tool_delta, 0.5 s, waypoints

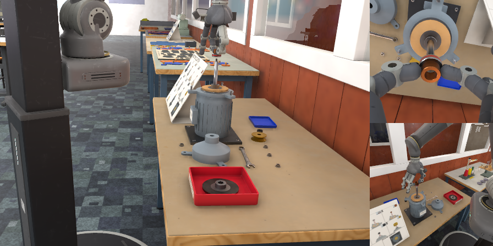R 126 155 1358, 0 100 0, -24 0 97, 26, tips 0 -26 158, 30 94 176, 0 23 161, -30 95 176. Base. Camera 488, 1 31 95, 100 -4 0

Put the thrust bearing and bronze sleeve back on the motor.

R499499523500500500486t500510495i500500500m500484492r500500500 B500500500
